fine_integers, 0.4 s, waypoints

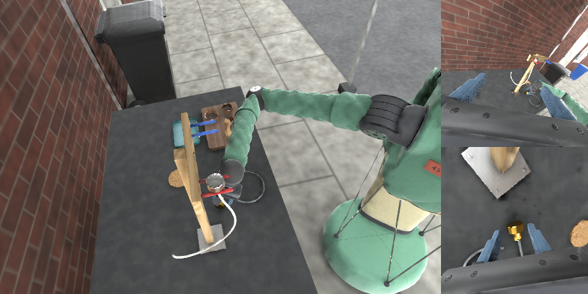R 521 -642 822, 16 -21 -96, 34 -91 26, 52. L 787 -10 1385, 12 -96 -25, -97 -17 16, 110. Camera 889 -270 1787, -48 -43 -77, -57 82 -10
52057,-64158,82216,28469,5307,1712,5238,78651,-966,138453,15730,-11695,10556,11000

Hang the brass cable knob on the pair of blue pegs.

52684,-64986,78434,28460,5300,1758,5238,78641,-972,138455,15717,-11693,10569,11000
